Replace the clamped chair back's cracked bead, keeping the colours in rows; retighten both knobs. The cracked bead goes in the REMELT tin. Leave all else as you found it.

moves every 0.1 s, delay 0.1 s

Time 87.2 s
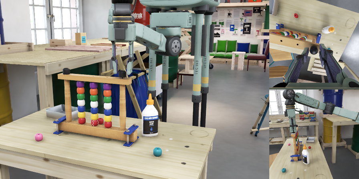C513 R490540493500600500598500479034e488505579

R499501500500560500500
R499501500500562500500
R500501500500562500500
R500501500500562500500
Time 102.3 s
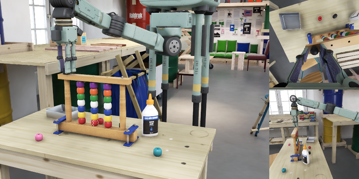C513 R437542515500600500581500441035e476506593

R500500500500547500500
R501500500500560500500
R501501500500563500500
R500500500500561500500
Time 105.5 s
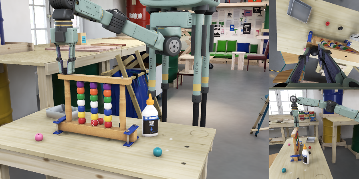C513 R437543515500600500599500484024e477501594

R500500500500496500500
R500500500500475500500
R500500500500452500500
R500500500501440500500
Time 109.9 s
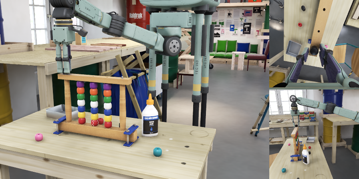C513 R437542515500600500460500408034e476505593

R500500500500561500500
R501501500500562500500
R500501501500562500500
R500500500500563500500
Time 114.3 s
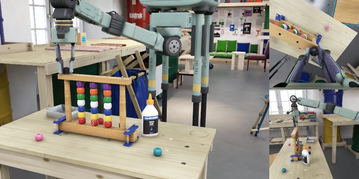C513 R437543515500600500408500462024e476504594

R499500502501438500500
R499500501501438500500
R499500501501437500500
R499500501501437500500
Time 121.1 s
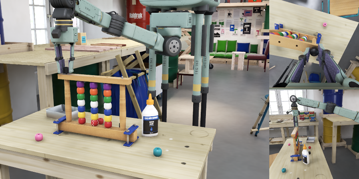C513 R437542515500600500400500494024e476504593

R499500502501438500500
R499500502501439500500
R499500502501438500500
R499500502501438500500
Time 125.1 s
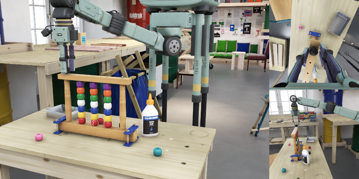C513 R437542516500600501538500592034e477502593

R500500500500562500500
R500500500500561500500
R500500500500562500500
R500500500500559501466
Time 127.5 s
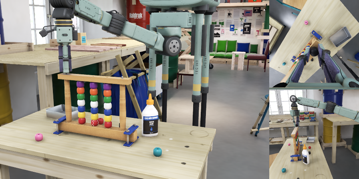C513 R437542515500600500452500588024e477503594

R501500502501437500500
R501500502501437500500
R501500503501437500500
R500500503501438500500
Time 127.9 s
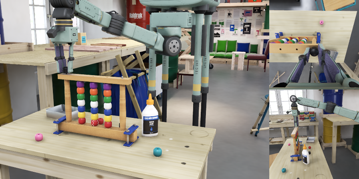C513 R437542515500600499401500516024e476504594

R500500503501439500500
R500500503501437500500
R499500502501438500500
R499500502501439500500
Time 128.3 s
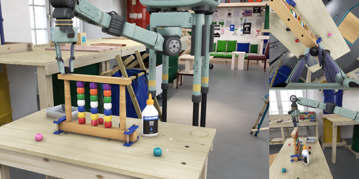C513 R437542515500600500426500433024e476505593

R499500502501438501500
R499500502500439501500
R499499502500439500500
R499498501501437500500
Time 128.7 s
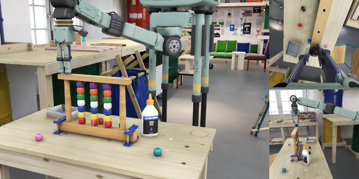C513 R437542515500600500504500400024e476505593

R499497501500437500500
R499496501500442500500
R499496500500462500500
hold
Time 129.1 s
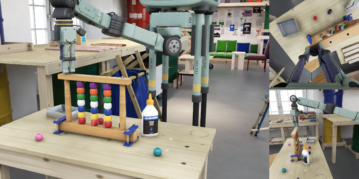C513 R437542516500600501578500437024e476505593

hold
hold
R500496500500500500511
hold
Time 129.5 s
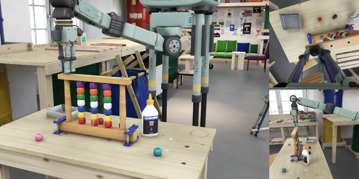C513 R437542516500600501581500442026e476505593

hold
hold
R500501500
hold
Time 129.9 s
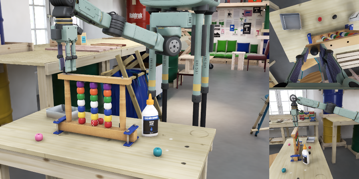C513 R437541516500600501581500442035e477505592

R500500500500514500500
R500501500500537501500
R500501500500554501500
R500501500500560500500
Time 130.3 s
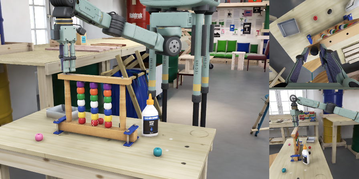C513 R437541516499600501547501412035e476505593

R500502500499561500500
R500502500499563500500
R500501501500549500465
R500500500500526500500
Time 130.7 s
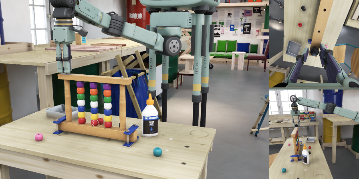C513 R437542516500600500467500406034e476505593

hold
hold
hold
hold
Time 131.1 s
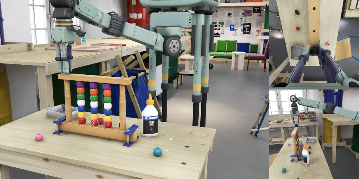C513 R437542515500600500461500408024e476505593

hold
hold
R500500501500486500500
R500500501500463500500
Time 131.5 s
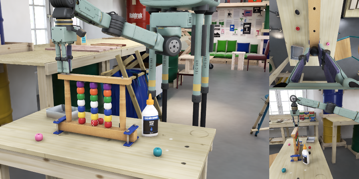C513 R437542515500600500467500406024e476505593

R500500501500445500500
R500499501500437500500
R500498501500438500500
R500497501501439500500
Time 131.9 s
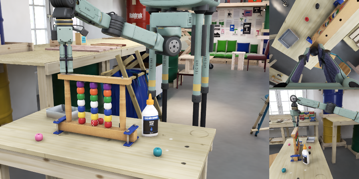C513 R437542516500600500548500412024e476505594

R500497501501451500500
R500498501501475500500
R500499500500492500500
hold
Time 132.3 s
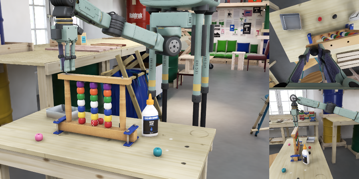C513 R437541516500600501581501442024e476505593

hold
R500496500
R501494502500501500500
R504498514500505500500
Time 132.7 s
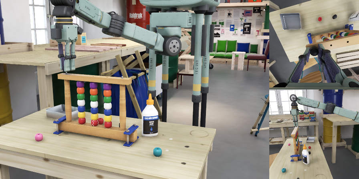C513 R437540516500600500581500441024e476504593

R508506528500509500500
R512517542500513499500
R515527548500516499500
R511538543500517499500
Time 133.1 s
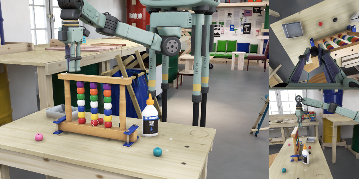C513 R442546531498600500570501428024e464506616

R506550535500518499500e483517546
R502559522500518498500e488522529
R501562511500517498500e491526516
R500564504500517499500e493529508
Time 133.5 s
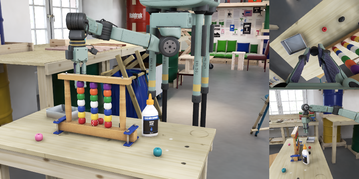C513 R443572541500600500547500412024e459515630

R500563501500517500500e495529504
R500560501500515501500e496529502
R500555500500512501500
R500540500500507500500
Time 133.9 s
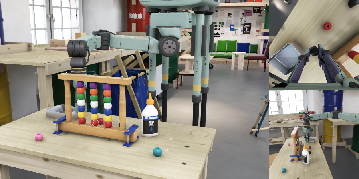C513 R443594541500600501530501405024e457527630

R500526500
R500511500
hold
hold
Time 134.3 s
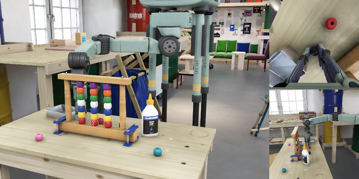C513 R443600541500600501527501404024e457530630

R500502500500500500518
hold
hold
hold
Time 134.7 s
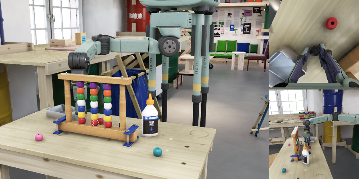C513 R443601541500600501527501404042e457530630

hold
hold
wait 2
R502488499
R505473498500502500505
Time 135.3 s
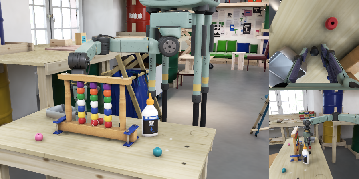C513 R444599541500600501527501404042e457529630

R512458493500506500500
R520450488500510500500
R526445485500513500500
R527446485500514500500
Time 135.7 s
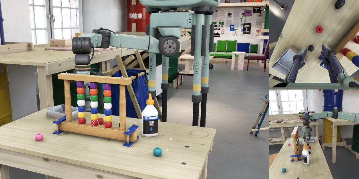C513 R451580537500600500515500401047e458519627

R527446485500514500500
R527446484500514500500
R527447484500513500500
R527447483500514499500
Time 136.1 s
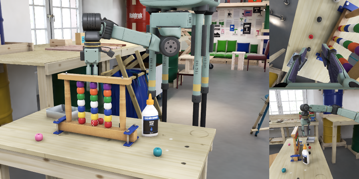C513 R462557530499600500495500400047e463507620

R523450477501515499500
R515456469501516500500
R501471457500515500500
R489487451500514500500
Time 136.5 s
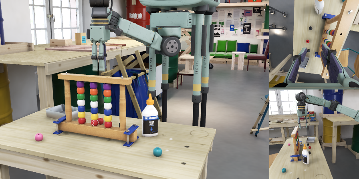C513 R468538517500600501473501404047e472498605

R485499457500511500500
R488505469499507501500
R492505485499504502500
hold
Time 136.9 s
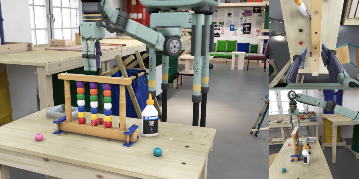C513 R464538504500600501461501408047e481501589

R498501499
hold
hold
hold
hold
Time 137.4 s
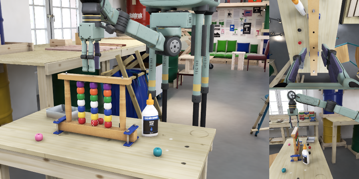C513 R463539504499600500461500408047e481501589

R499500501
hold
hold
hold
R500511500
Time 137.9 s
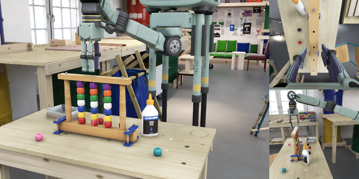C513 R463539504499600500461500408047e481500589

R500520501
R500524501
R500519501
R500511500
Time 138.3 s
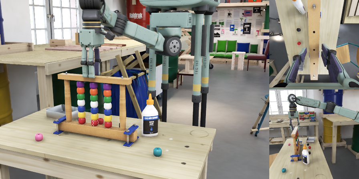C513 R463546504499600500461500408047e478504591

hold
hold
R500500501500500499460
R500500500500500499460
